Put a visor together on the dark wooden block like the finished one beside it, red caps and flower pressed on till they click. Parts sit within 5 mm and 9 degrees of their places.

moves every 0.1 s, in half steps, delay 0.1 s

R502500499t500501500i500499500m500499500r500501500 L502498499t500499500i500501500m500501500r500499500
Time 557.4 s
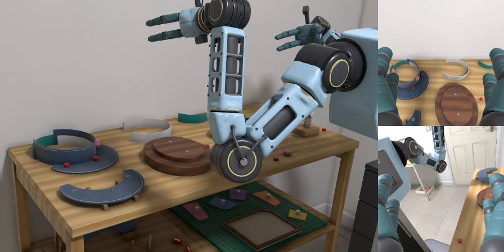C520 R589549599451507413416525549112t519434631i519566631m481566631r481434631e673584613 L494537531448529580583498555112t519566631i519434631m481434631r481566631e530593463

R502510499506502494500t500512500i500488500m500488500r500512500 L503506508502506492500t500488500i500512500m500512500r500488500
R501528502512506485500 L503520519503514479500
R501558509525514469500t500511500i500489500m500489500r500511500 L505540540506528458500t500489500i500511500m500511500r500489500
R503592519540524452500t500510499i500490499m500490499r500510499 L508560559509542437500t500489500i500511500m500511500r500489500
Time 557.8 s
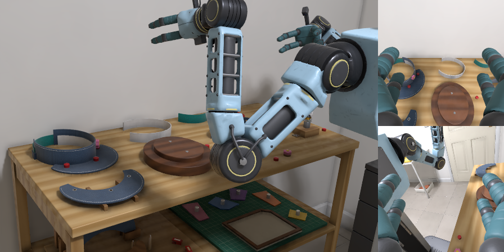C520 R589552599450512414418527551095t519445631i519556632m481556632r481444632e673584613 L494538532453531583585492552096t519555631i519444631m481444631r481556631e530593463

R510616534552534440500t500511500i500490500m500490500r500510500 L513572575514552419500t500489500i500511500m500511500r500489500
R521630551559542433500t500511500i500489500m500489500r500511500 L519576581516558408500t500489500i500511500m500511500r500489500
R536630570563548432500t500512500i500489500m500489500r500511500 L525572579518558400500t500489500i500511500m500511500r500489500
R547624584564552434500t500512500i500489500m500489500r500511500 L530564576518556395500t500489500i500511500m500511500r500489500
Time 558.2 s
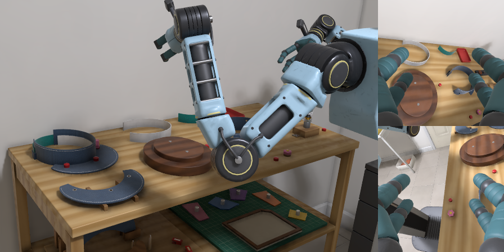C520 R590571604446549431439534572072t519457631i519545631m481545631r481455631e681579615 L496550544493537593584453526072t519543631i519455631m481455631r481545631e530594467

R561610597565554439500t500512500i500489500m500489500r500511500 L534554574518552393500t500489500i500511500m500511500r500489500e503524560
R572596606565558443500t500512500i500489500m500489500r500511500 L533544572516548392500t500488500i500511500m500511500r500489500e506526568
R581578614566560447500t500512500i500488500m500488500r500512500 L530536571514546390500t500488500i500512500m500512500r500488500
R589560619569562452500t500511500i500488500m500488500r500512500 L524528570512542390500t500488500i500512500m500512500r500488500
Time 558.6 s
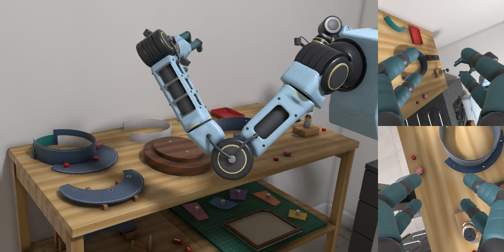C520 R599589620455584470474520594045t519471631i519533632m481533632r481467632e691572616 L502558556537520591547412500046t519530632i519467632m481467632r481533632e530598475

R591540615569560460500t500506500i500488500m500488500r500512500 L520522571508540387500t500494500i500512500m500512500r500488500
R590522609566558466500t500504500i500494500m500494500r500506500 L515518574502536386500t500495499i500506499m500506499r500494499
R578506590556548476500i500498499m500498499r500502499 L510514577497534385500i500502499m500502499r500498499
R561498568544538483500t500507498i500492497m500492497r500508497 L506510582491532387500t500493498i500508497m500508497r500492497
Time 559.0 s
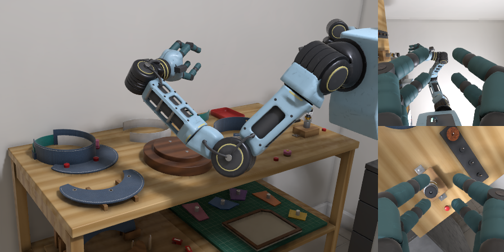C520 R613597639472595514507487599025t519480631i519522632m481522632r481478632e699567615 L506561567558486580486401493026t519520631i519478631m481478631r481522631e532601486

R540494543530524490500t500501500i500497500m500497500r500503500 L502508587483530387500t500499500i500502500m500502500r500498500
L498506592479530387500t500495498i500510497m500510497r500490497
Ri500501501m500501501r500499501 L497502598475530388500t500490496i500516494m500516494r500484494e532510563
L496500600470530388500t500502501i500499501m500499501r500501501e532508560
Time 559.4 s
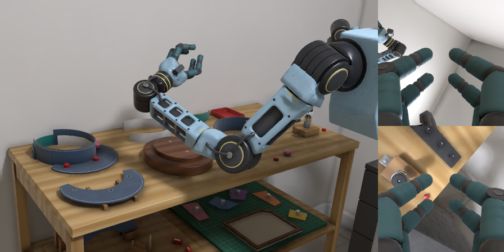C520 R620596647481593532519471594020t519482631i519518631m481518631r481482631e703565614 L506562581554457573431428509016t519516630i519484629m481484629r481516629e536604496

L496498603466530389500
L495494606464528390500i500490504m500490504r500510504
L492490605464528390500
L492484605463526388500
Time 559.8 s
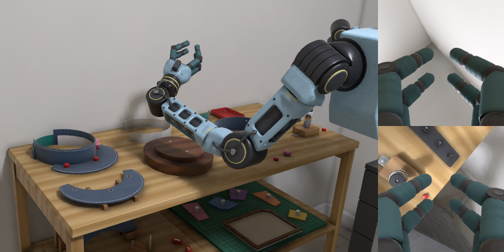C520 R620596647481593533519471594021t519481631i519519631m481519631r481481631e703564614 L505561598536444574407482532020t519518631i519483631m481483631r481517631e541605505

L493478603467524388500
L492472598469520387500
L491466589474518383500
L492458579478514383500
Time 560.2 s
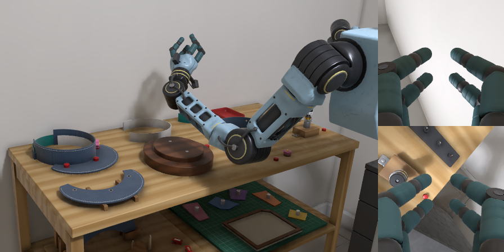C520 R620596647481593533519471594021t519481631i519519631m481519631r481481631e703564614 L503558615512444582420544542021t519519631i519481631m481481631r481519631e543604511

L490454566486508380500
L491450551493502380500
L488452536501496380500
L489462524503490381500
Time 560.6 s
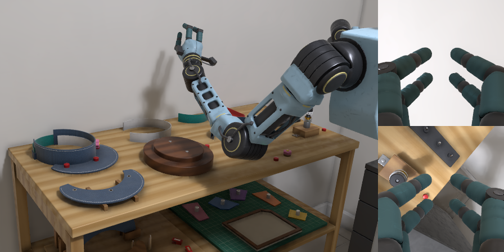C520 R620596647481593533519471594021t519481631i519519631m481519631r481481631e703564614 L501551626483452586466585540021t519519631i519481631m481481631r481519631e541602512

L492478513503484381500
L495496503499480381500e490476535
L504524499488476383500
L512552497475474388500
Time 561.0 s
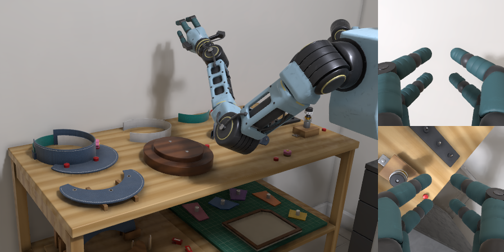C520 R620596647481593533519471594021t519481631i519519631m481519631r481481631e703564614 L499548629451474583521589541021t519519631i519481631m481481631r481519631e537598515

L522588497455476398500
L532620498434482409500
L538648497414496427500
L542664492404510444500
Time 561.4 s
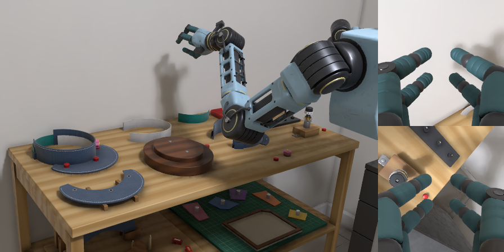C520 R620596647481593533519471594021t519481631i519519631m481519631r481481631e703565614 L501563629440524576562574526021t519519631i519481631m481481631r481519631e541596524

L538670482398526457500
L531672470396538465500
L517668453398546468500
L503662431402552466500
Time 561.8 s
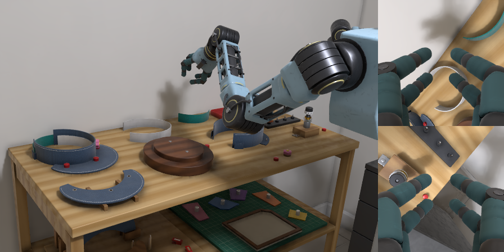C520 R620596647481593533519471594021t519481631i519519631m481519631r481481631e703565614 L507591627459573555577560479022t519519631i519481631m481481631r481519631e542591531

L484644413410550465500
L468620399421544463500
L460590402438532467500
L461560418455522472500
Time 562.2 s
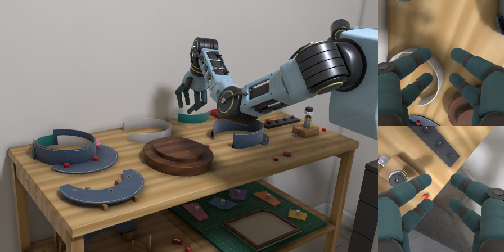C520 R620596647481593533519471594021t519481631i519519631m481519631r481481631e703565614 L505615614484597520574525437022t519519631i519481631m481481631r481519631e538585533

L472534442474512481500
L484516468486506490500
hold
hold
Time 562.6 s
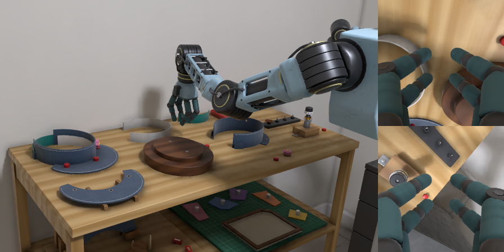C520 R620596647481593533519471594021t519481631i519519631m481519631r481481631e703565614 L501621605495600506570508429022t519519631i519481631m481481631r481519631e535581533

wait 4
L499498496
R501498494
hold
hold
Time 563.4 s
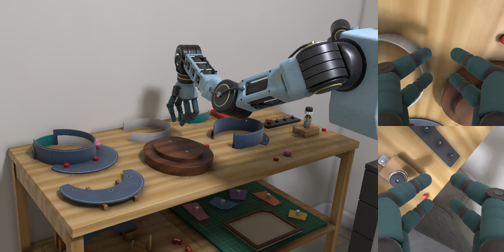C520 R620596647481593533519471594021t519481631i519519631m481519631r481481631e703565614 L501621604495600505570507429022t519519631i519481631m481481631r481519631e535581533

hold
hold
B503504502
B510514505
L498500497500500500500 B518524509
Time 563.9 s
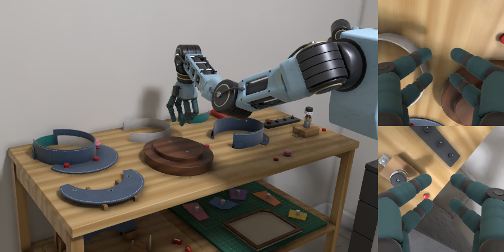C520 R620596647481593533519471594021t519481631i519519631m481519631r481481631e702565614 L500621604495600505570507429022t519519631i519481631m481481631r481519631e534581532

B520527510
B515520508
hold
hold
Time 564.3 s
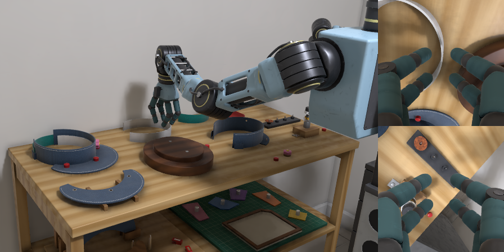C520 R602596647481593532516471594021t519481631i519519631m481519631r481481631e687565616 L484622601496600505572506431022t519519631i519481631m481481631r481519631e521581530

hold
hold
hold
hold
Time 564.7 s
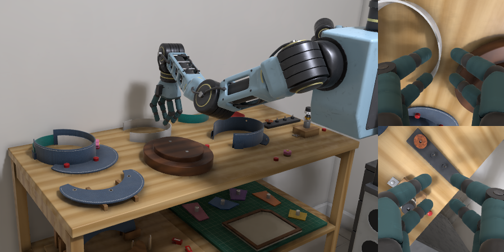C520 R605596646480592532517471594021t519481631i519519631m481519631r481481631e688564616 L487620601494600505572508431022t519519631i519481631m481481631r481519631e521581530

hold
hold
hold
hold
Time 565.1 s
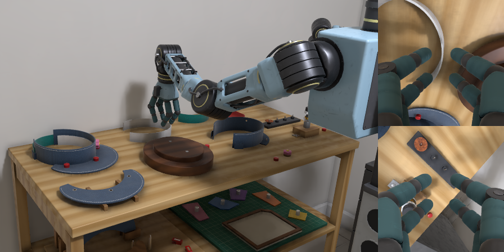C520 R604596647480593532517471594021t519481631i519519631m481519631r481481631e688564616 L485621601495600505572507431022t519519631i519481631m481481631r481519631e521581530

hold
L499514498
L499530498
L497546499500502500500
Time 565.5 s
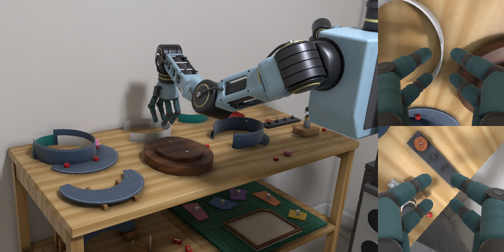C520 R604596647480593532517471594021t519481631i519519631m481519631r481481631e688565616 L485621601495600505572507431022t519519631i519481631m481481631r481519631e521581530

L497552499
L497550499
L499542498
hold
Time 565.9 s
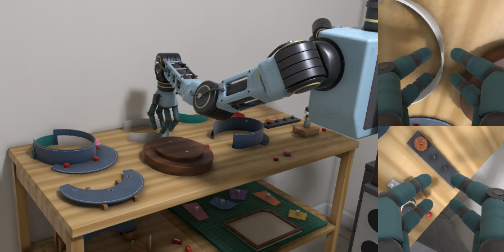C520 R604596647480593532517471594021t519481631i519519631m481519631r481481631e688565616 L485629602495600505572507430022t519519631i519481631m481481631r481519631e522582531

hold
L501504497
hold
hold
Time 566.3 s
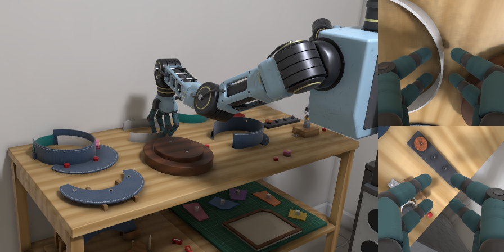C520 R604596647480593532517471594021t519481631i519519631m481519631r481481631e688565616 L485632602495600505571507430022t519519631i519481631m481481631r481519631e523583530

hold
Lt500495500i500505500m500505500r500495500
hold
Lt500495500i500505500m500505500r500495500
Lt500495500i500505500m500505500r500495500
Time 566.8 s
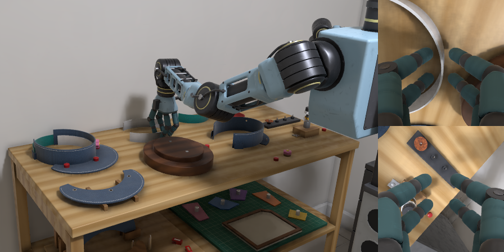C520 R604596647480593532517471594021t519481631i519519631m481519631r481481631e688565616 L485632602495600505571507430016t519516631i519484631m481484631r481516631e523583530

Lt500495500i500505500m500505500r500495500
Lt500495500i500505500m500505500r500495500
Lt500495500i500505500m500505500r500495500
Lt500495500i500505500m500505500r500495500
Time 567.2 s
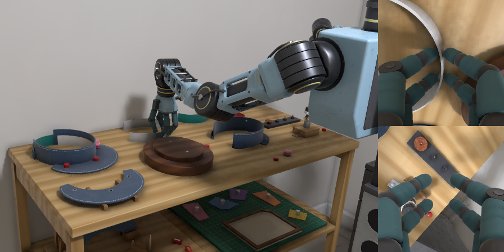C520 R604596647480593532517471594021t519481631i519519631m481519631r481481631e688565616 L485632602495600505571507430005t519510631i519489631m481489631r481511631e523583530

L501496497t500495500i500505500m500505500r500495500
L501484497t500494497i500509496m500509496r500492496
L501468497t500484490i500526484m500525485r500476485
L501438497t500474481i500538469m500537470r500463470
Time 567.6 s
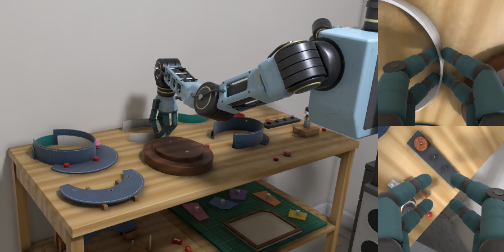C520 R604596647480593532517471594021t519481631i519519631m481519631r481481631e688565616 L485632602495600505571507430000t519507632i519491632m481492632r481508632e523583530

L502414496t500473480i500540466m500539467r500461467
L502410496t500474482r500463469
L502424496t499476484m500539467
L501450497
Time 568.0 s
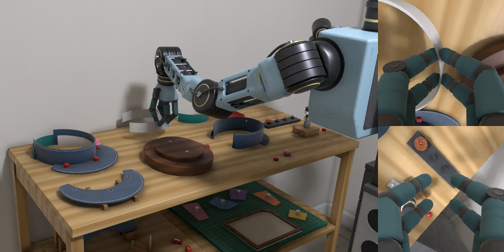C520 R604596647480593532517471594021t519481631i519519631m481519631r481481631e688565616 L485621602495600505571507430000t519504629i519493631m481493631r481505630e521581531

L501474497
L501488497
hold
hold
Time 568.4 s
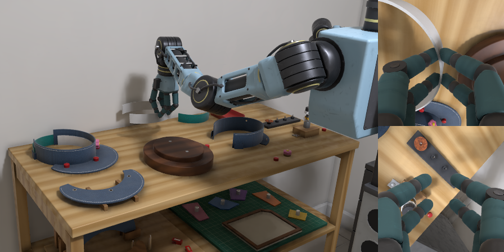C520 R604596647480593532517471594021t519481631i519519631m481519631r481481631e688565616 L485615601495600505571507430000t519504629i519493631m481494631r481505630e521579532

hold
L504500481500512500500
L507500460500524500500
L510502427500546500500
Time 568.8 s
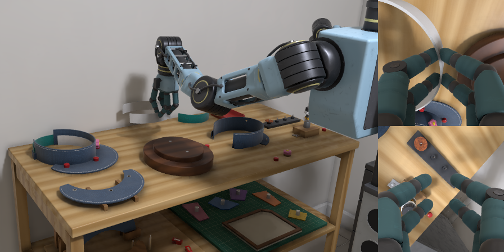C520 R604596647480593532517471594021t519481631i519519631m481519631r481481631e688565616 L485615600495600505570507429000t519504629i519493631m481494631r481505630e520579531

L513504399500564500500
L516504378500578500500t499477485i500540466m500539466e466558381
L518504366500586500500e452538357
L519506361500590500500e440510339
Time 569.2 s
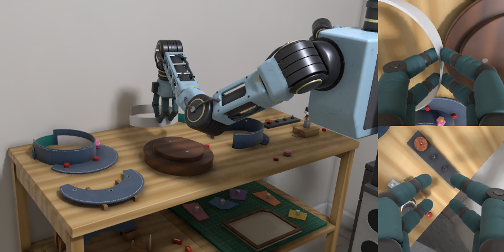C520 R604596647480593532517471594021t519481631i519519631m481519631r481481631e688565616 L487615586496600507543508410000t519504629i519493631m481494631r481505630e517588519

L523506359500592500500e438480328
L524506358500592500500e441452321
L524506358499590498500e454434323
L524506365499586498500
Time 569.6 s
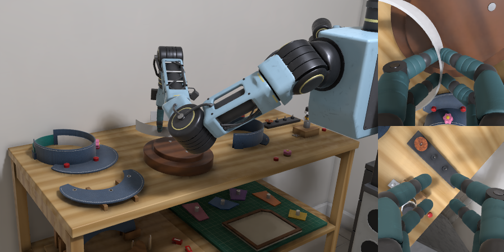C520 R604596647480593532517471594021t519481631i519519631m481519631r481481631e688565616 L489616565498600510495510401000t519504629i519493631m481494631r481505630e508588492

L521506379502578499500
L517508405502564499500t499477486i500540465m500539465
L511510433500546500500
L507508460500528500500
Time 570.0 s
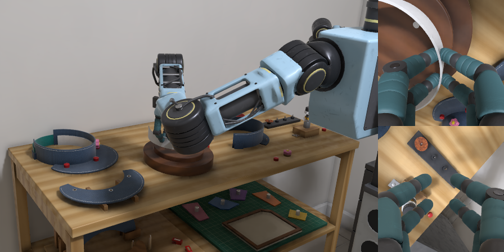C520 R604596646480593532517471594021t519481631i519519631m481519631r481481631e688565616 L492618547502599511457510410000t519504629i519493631m481494631r481505630e504578468

Li501540464r501464470
hold
hold
L502500499499500498500
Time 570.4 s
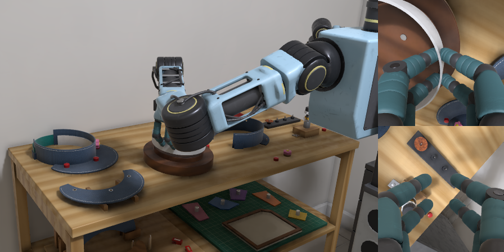C520 R604596647480593532517471594021t519481631i519519631m481519631r481481631e687565616 L492619543503599510449510415000t519504629i519493631m481494631r481505630e504574463

hold
hold
hold
L502502499
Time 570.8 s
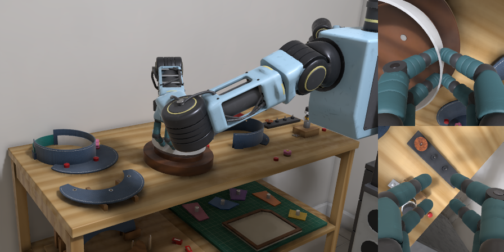C520 R604596646480593532517471594021t519481631i519519631m481519631r481481631e687565616 L492619543503599510449510414000t519504629i519493631m481494631r481505630e504574463

L500504500
L500510500
L500514500502500499500t498478486i501540463m501539464r501464470
L502520499
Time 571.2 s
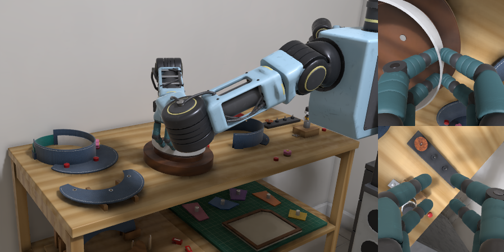C520 R604596646480593532517471594021t519481631i519519631m481519631r481481631e687565616 L492620543503599510449510414000t519504629i519493631m481494631r481505630e504575463

L502522499
L502524499
L501524497
L502518499
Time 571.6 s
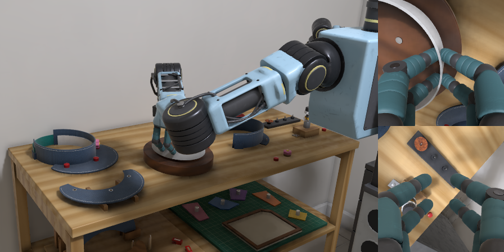C520 R604596646480593532517471594021t519481631i519519631m481519631r481481631e687565616 L492623544504599510449511414000t519505629i519493631m481494631r481505630e505576463

L502510499
L502504499
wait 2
Lt500488494i501524485m501523485r501479488
Lt500499500i500499500m500499500r500499500
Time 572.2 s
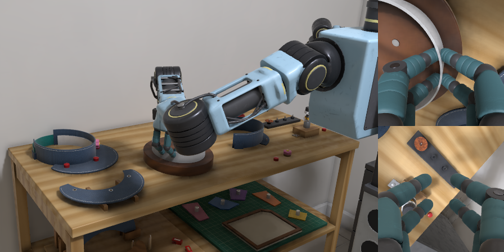C520 R604596646480593532517471594021t519481631i519519631m481519631r481481631e687565616 L492625544504599510449511414000t519505629i519493631m481494631r481505630e505576463

Lt500502500i500498500m500498500r500502500
Lt500504500i500496500m500497500r500504500
Lt500511500i500490499m500490499r500511500
Lt499514501i500489500m500489500r500513501
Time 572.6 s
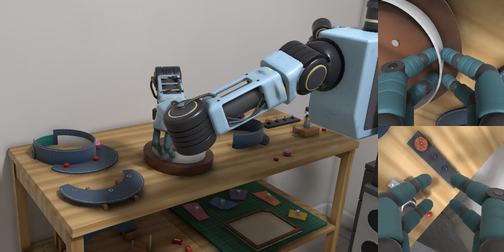C520 R604596646480593532517471594021t519481631i519519631m481519631r481481631e687565616 L492625543504599510449511415001t519507629i519490631m481490631r481508630e505576463

Lt500510501i500488500m500491500r500510501
Li500491500m500496500
Lt500500501i500495500r500501500
Li500501500
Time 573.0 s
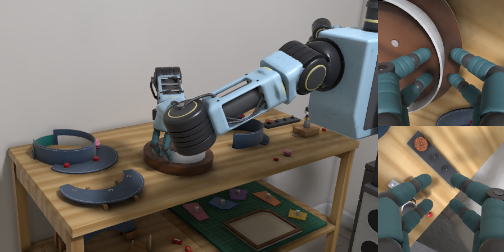C520 R604596646480593532517471594021t519481631i519519631m481519631r481481631e687565616 L492625544504599510449511415024t519519630i519479631m481481631r481519631e505576463

Li500503500
hold
L503486501
L506464501500498500500
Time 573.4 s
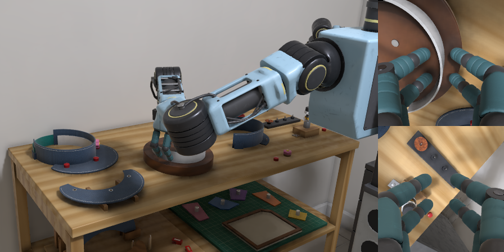C520 R604596646480593532517471594021t519481631i519519631m481519631r481481631e687565616 L492625544504599510449511415023t519519631i519480631m481481631r481519631e505576463

L526450519498488501500
L561448546497472499500
L596460574497456499500
L621474593497446499500e494542609
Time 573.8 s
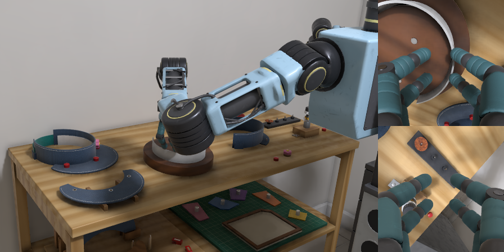C520 R604596646480593532517471594021t519481631i519519631m481519631r481481631e687565616 L497619547503599510457510410022t519519631i519480631m481481631r481519631e505577466

L634486603497440499500e490524621
L638494606497438499500e489506629
L639502607499436498500e497500638
L638506606499436498500e510498644
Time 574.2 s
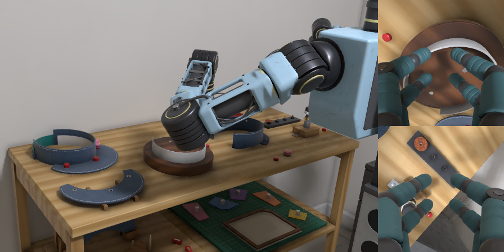C520 R604596647480593532517471594021t519481631i519519631m481519631r481481631e687565616 L518616563500600508487508401022t519519631i519480631m481481631r481519631e504583483

L639510607499436498500e522494648
L641510606499436498500e538490650
L637512604500436500500e549486645
L631512598502440499500e560484635
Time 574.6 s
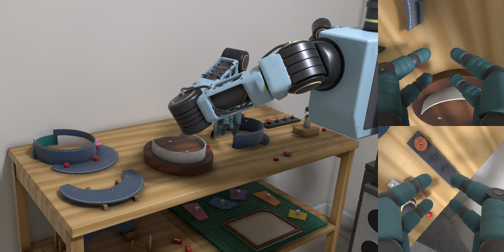C520 R604596647480593532517471594021t519481631i519519631m481519631r481481631e687565616 L539618580498600506521507403022t519519631i519480631m481481631r481519631e507582507

L612512584502448499500
L586512563502460499500
L558510541502474499500
L530508521
